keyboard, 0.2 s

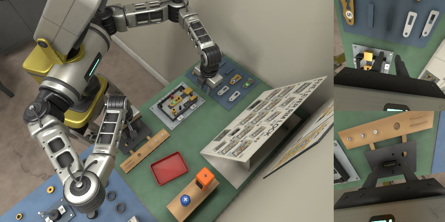R -197 845 369, 0 100 0, -74 0 -67, 61. L 116 829 545, -1 100 0, 65 1 -76, 32. Base. Camera 896, -5 88 47, 100 6 0

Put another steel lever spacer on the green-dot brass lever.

L> d48 f6 w11 q1
